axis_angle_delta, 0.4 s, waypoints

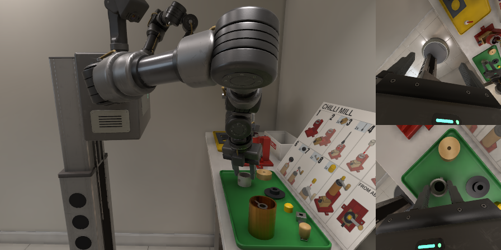R 469 -200 46, 24 34 -91, 82 -57 0, 43. L 325 239 385, 0 0 -100, 52 -85 0, 110. Camera 240 -866 364, 6 97 -22, 100 -7 -1

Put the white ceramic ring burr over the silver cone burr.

right position: 1.2 2.6 5.5; rotation: 0.00 0.00 1.00 8.3; gripper: 2.9
left position: 0.0 0.0 0.0; rotation: 0.93 -0.10 0.34 0.1
